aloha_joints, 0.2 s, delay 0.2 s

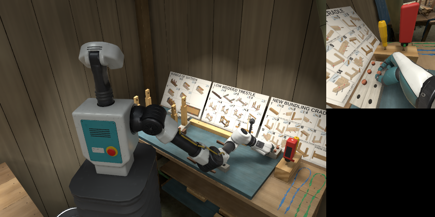R joints 10 42 59 -16 -56 145, 416 -735 73, 61 -40 -69, -55 -84 1, 3, tips 16 34 124, 16 60 125, 7 44 66, -10 40 59, -21 40 53. Torso joints 422. Base. Camera -786 -415 960, 86 20 -47, 19 -98 -7
[0.175, 0.737, 1.027, -0.286, -0.982, 2.523, 0.03, 0.016, 0.034, 0.124, 0.016, 0.060, 0.125, 0.007, 0.044, 0.066, -0.010, 0.040, 0.059, -0.021, 0.040, 0.053, 0.422, 0.000, 0.000, 0.000]

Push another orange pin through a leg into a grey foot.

[0.168, 0.745, 1.045, -0.275, -0.994, 2.519, 0.00, 0.015, 0.041, 0.122, 0.017, 0.052, 0.123, 0.007, 0.045, 0.063, -0.011, 0.042, 0.057, -0.021, 0.040, 0.052, 0.422, 0.000, 0.000, 0.000]
